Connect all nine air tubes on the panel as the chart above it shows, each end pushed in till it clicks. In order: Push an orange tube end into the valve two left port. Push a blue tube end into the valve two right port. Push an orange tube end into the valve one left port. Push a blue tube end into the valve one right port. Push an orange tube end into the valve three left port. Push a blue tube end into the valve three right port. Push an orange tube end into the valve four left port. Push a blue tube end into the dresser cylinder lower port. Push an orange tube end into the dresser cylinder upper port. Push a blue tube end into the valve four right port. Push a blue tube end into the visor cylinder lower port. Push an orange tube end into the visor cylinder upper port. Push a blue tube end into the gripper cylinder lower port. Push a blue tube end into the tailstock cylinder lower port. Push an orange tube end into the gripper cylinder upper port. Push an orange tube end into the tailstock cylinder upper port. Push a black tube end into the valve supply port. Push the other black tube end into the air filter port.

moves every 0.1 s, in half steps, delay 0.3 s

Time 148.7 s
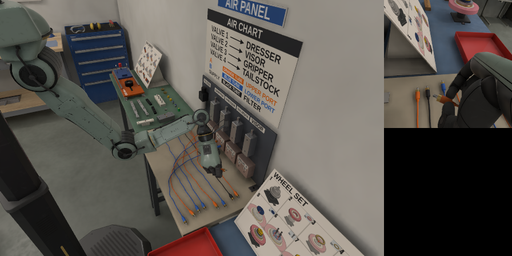C537 R532689426536593511493515401000t521542628i525568630m508553576r487551568e430658429

R484494572513474502500
R489518574515472502500
R497538568515474502500
R503556560513474502500
R509566552513476500500
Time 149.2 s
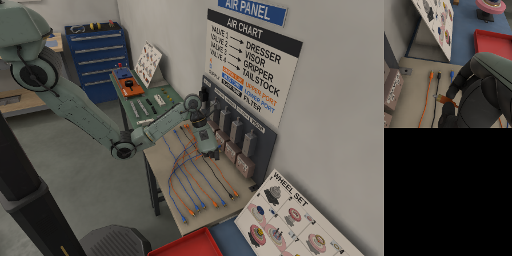C537 R527678443529591531518527405000t521542628i525568630m508553576r487551568e428658431

R514572546510482499500
R516574539506490500500
R518570532
R520562525
R516552518
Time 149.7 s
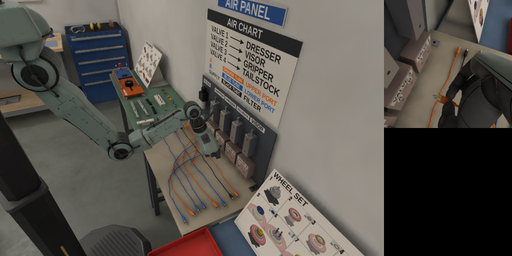C537 R528693460519587546538537415000t521542627i525568630m508553576r487551568e425660431

R511538509501500498500
R507522504
hold
hold
hold
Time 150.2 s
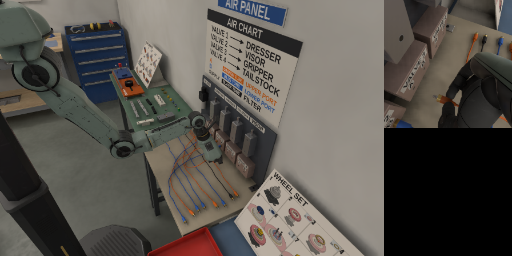C537 R533708466518586548540538417000t521542627i525568630m508553576r487551568e427659433

hold
hold
hold
hold
hold
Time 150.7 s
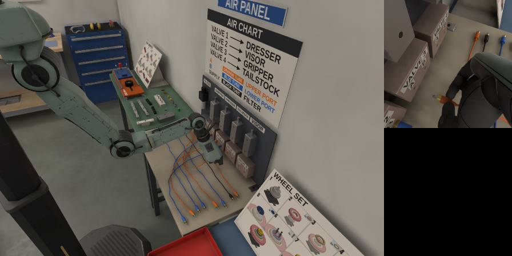C537 R533709466518586548540538417000t521542627i525568630m508553576r487551568e427659433

hold
hold
hold
R507500504500502500500
R517502507500504500500t503511496i502489495
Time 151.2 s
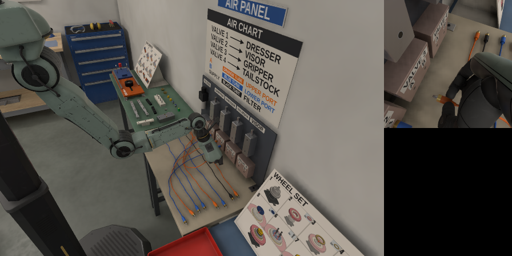C537 R533709466518586548540538417000t521542627i525568630m508553576r487551568e427659433

R522502512500506500500t503516493i503485492
R525500513500508500500t503516492i503485491
R521500513t503513494i503487493m500501499r500501499
R517500507t502508496i501491495m500501498
R510500505t502507497i499492496m500501499
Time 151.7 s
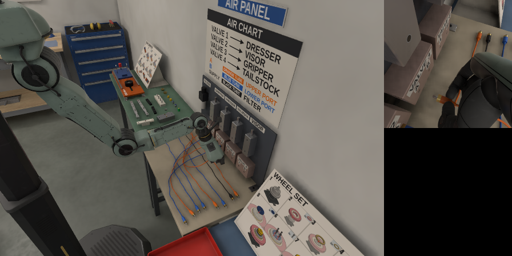C537 R537710468520586548537539415000t521543628i525567631m508553576r487551568e431656435

R508498506
R508500506
R507500504
R507500504
R507498504
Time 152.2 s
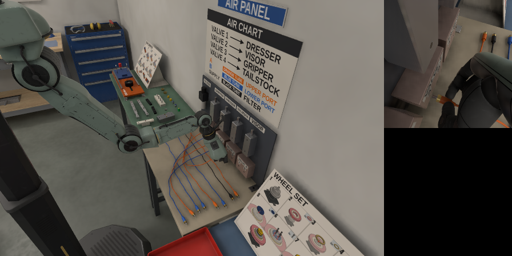C537 R541710470520586547535539415000t521543628i525567631m508555575r486552567e434654437

R507498504t502509496
R510498505t503510495i502490494
R514500506t503512495i502488493
R517500507t504513494i503486492
R519498509t504515493i503485491
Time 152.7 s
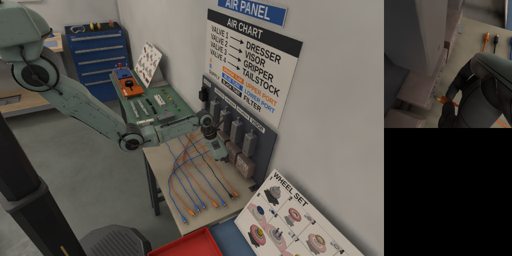C537 R542710471520586547535538415000t521543628i525567631m508555575r486552567e436653438

R520498511t505517492i503484490
R520498511
R513498509
R508496506t505516492
R504496505
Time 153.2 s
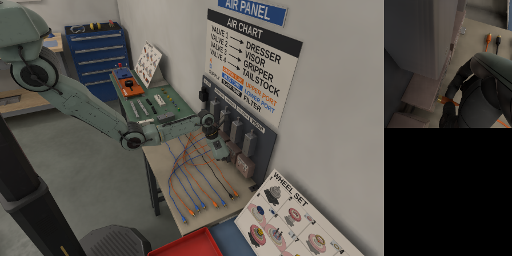C537 R544710471520586547535539415000t520543628i526567631m508555575r486552567e438651438

R503498503500500500500
hold
hold
hold
hold
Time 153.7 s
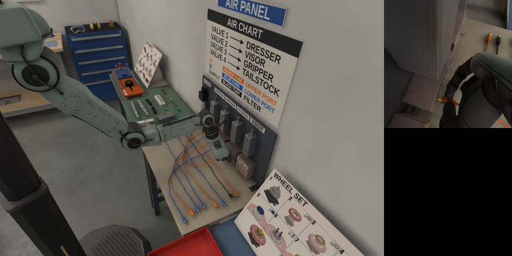C537 R544710471521586547534539414000t520544628i527567631m508555575r486552567e438652438

Rt502508496i500491495
Rt500501500i500499500
Rt500499500i500501500
hold
Rt501499500i500501500
Rt500498500
Rt500494501i500505500m500500501r500500501
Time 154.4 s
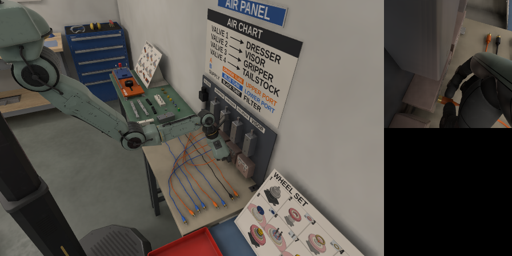C537 R544710471521586547535539414001t519542628i527569631m508555575r486552567e438651438

R500500500t501490502i499510499m500499506r500498505
Rt502490502i497513499m500497509r500499506
Rt502495500i497507500m500498509r500499506
Rm500500507r500499506
Ri499499500m500501505r500498505
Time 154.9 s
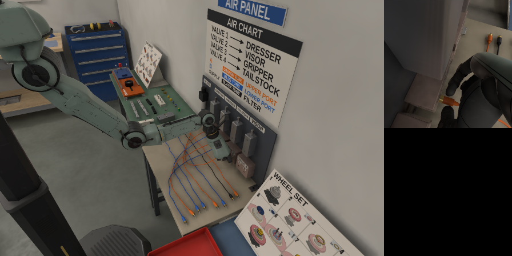C537 R545710472520586547535539415012t520534629i526577631m508554579r487551570e438651438

R498498499r500498504
R496494495
R491490492m500500501
R488484487r500500501
R482482481498502501500
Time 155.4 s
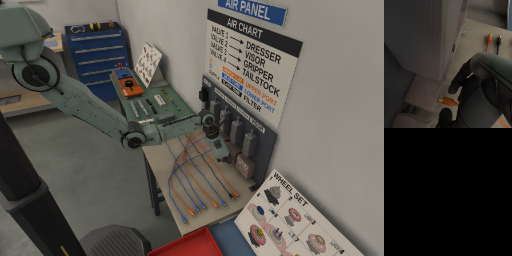C537 R544709471521586547535538415017t522531629i523581631m508553589r487548579e438652438

R474482477496506501500
R469482472494510502500
R464484463492516502500
R458484452490520501500
R453488443488524502500
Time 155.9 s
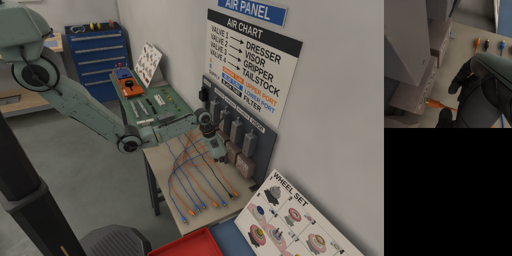C537 R539705466522587545532537413017t522531629i523581631m508553590r487548580e434654436

R451492435487526504500
R453496433487528504500
R455498428487528504500
R457502425485528505500
R458504425485528505500
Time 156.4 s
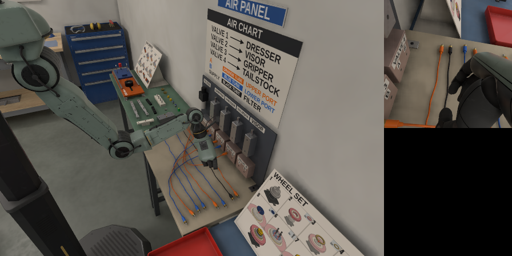C537 R527702451528591530512528405017t522531629i523581631m508553590r487548580e425659433

R460508424485530505500
R462510422484530503500
R463514419484530503500
R466518422485530505500
R473520425485528505500
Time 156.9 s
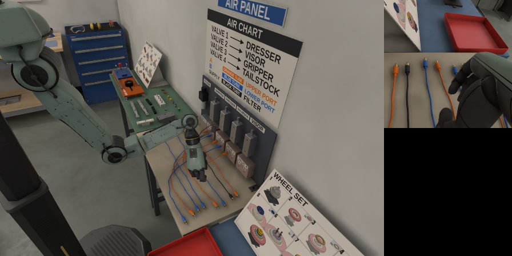C537 R516702429531594510485515402017t522531629i523581631m508553590r487548580e419663429

R479520431487524504500
R486522440489520503500
R495520456492514502500
R500514473496508501500
R500508485
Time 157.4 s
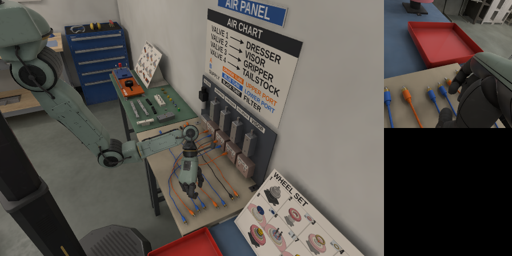C537 R507708406528595489459502409017t522531629i523581631m508553590r487548580e417664424

hold
hold
R500500500
hold
R506504498498500501500
R517512495494500502500
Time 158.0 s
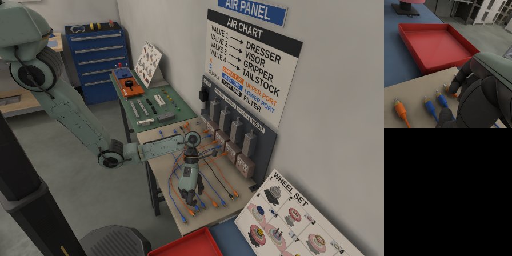C537 R507710402527595487456500410017t522531629i523581631m508553590r487548580e418664423

R527518492492498502500
R531522491493498504500
R525524494493498504500
R514522498
R504518499
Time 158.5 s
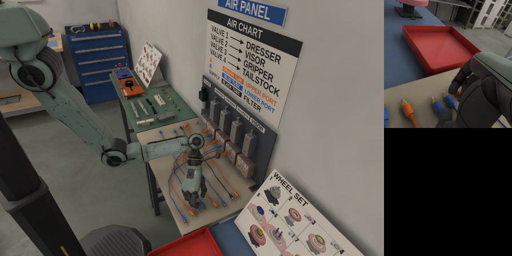C537 R511713400525595483456495410017t522531629i523581631m508553590r487548580e421662424

R500516500
R505514503501500498500
R510508505503500497500
R510506505506500498500
R507508504509500495500
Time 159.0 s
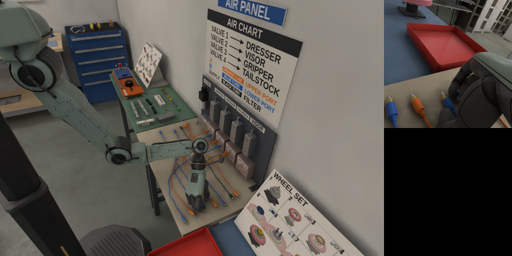C537 R515719400525595481457493410017t522531629i523581631m508553590r487548580e426660425

R504506501509500495500
R500504500
Rt501500500
hold
hold
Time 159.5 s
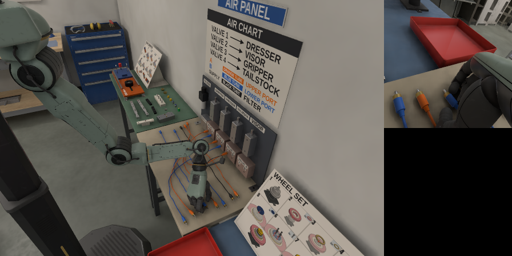C537 R517721401527595486457500410016t522532629i523581631m508553590r487548580e426660424

R499502498
hold
Ri499500500
Rt500503500i500497500
Rt500505500i501495500
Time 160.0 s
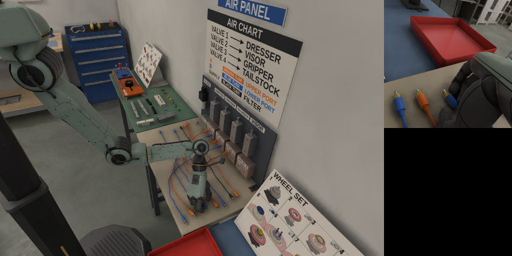C537 R517721401527595486457500410016t523532628i523581630m508553590r487548580e426660424

hold
Ri500495500
Ri500495500
Rt499501500i500495500
Rt499502500i500495500
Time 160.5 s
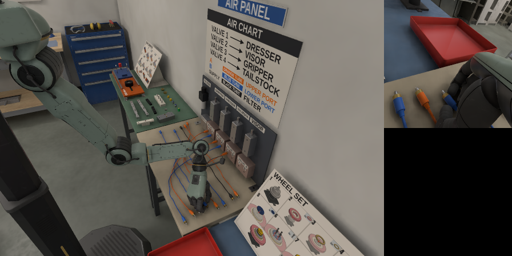C537 R517721401527595486457500410009t523536628i524576630m508553590r487548580e426660424

Rt500503500i501495500
Rt500504500i501495500
Rt500501500i500498499
Rt500504498i501495497m500500497r500501497
Rt500507497i501492496m500499496r500500496
